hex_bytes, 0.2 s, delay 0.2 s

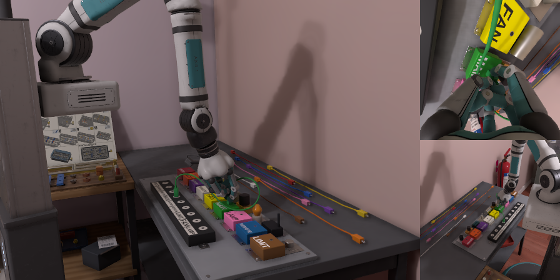R 36 381 1063, 32 93 17, 94 -30 -13, 13, tips 0 11 130, 15 -6 147, -13 -18 86, -7 5 144, 13 8 112. Base. Camera 445, -1 19 98, 100 4 0

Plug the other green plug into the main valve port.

800800800800800800D858008008008207F08028008008007E88227F9800800800800800800
